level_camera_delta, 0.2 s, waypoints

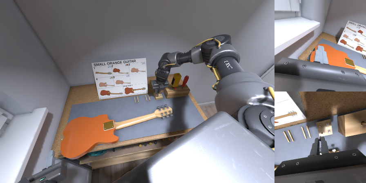R 157 642 562, -2 100 9, 98 0 18, 8. L -365 526 110, -45 26 85, 88 0 47, 0. Base. Camera 747, 0 75 66, 100 0 0

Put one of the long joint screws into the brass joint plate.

R460478474499499499492 L500500500 B500500500
